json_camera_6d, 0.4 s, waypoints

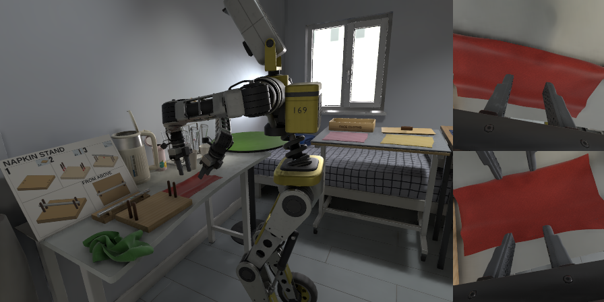R -101 105 1193, -43 73 53, 54 -27 80, 40. L -196 94 1252, 19 96 19, 55 -26 79, 43. Base. Camera 1240, -7 -96 -28
{"right": {"position": [-0.101, 0.105, 1.193], "rotation": [-0.723, -0.631, 0.281, 0.542, -0.266, 0.797], "gripper": 0.040}, "left": {"position": [-0.196, 0.094, 1.252], "rotation": [-0.813, 0.051, 0.579, 0.549, -0.264, 0.793], "gripper": 0.043}, "base": [0.000, 0.000, 0.000]}

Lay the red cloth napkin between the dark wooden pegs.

{"right": {"position": [-0.103, 0.152, 1.210], "rotation": [-0.730, -0.627, 0.271, 0.530, -0.269, 0.804], "gripper": 0.040}, "left": {"position": [-0.205, 0.144, 1.272], "rotation": [-0.825, 0.063, 0.562, 0.528, -0.271, 0.805], "gripper": 0.043}, "base": [0.000, 0.000, 0.000]}
